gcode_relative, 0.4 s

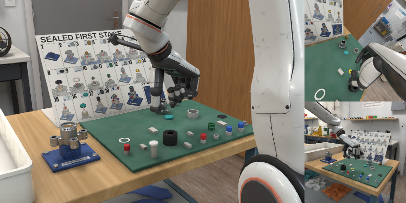R 579 -232 78, 1 2 -100, 26 -97 -1, 19, tips 25 38 155, 24 95 156, 9 62 105, -14 57 94, -30 55 84. Base. Camera -97 340 406, 75 -57 -32, -61 -79 0

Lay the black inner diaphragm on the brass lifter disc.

G91 G1 X-10.5 Y-94.7 Z-16.8 A-0.1 B0.1 C-5.3 S18.3
